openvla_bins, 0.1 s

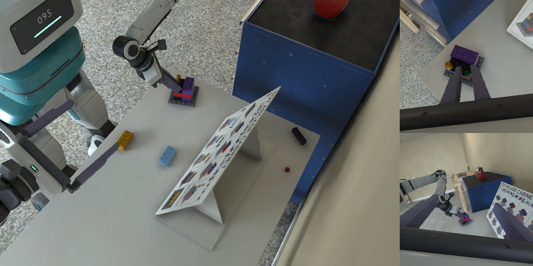R -240 -13 850, 59 -60 54, 72 69 -1, 128. L -83 -163 1320, 50 32 80, 35 78 -53, 21. Base. Camera 1824, 4 -57 -82

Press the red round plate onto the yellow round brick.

128 128 128 128 128 128 255 132 119 120 128 133 135 41 128 128 128
